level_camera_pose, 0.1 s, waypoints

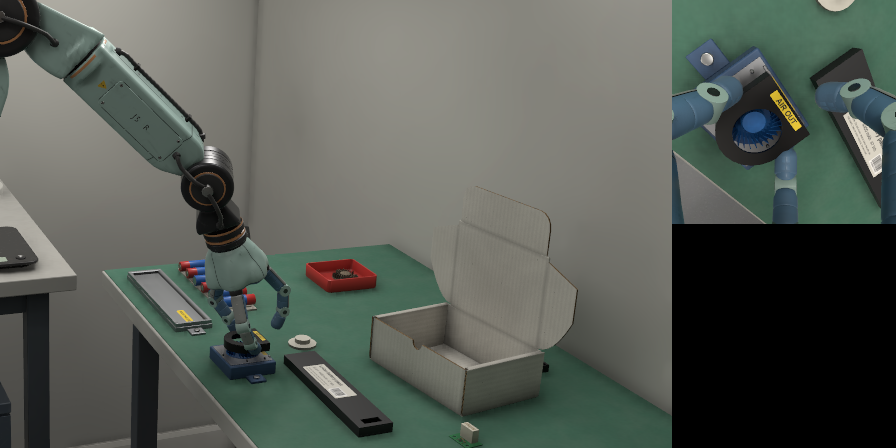R -75 628 1536, 30 94 17, 81 -16 -57, 58, tips 0 -39 147, 27 16 146, -34 21 147. Base. Camera 683, 2 29 96, 100 -7 0
R481657634530594517581484443058t500500500i500500500m500500500 B500500500

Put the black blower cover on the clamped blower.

R481658634530594517581484443043t500506499m506492499
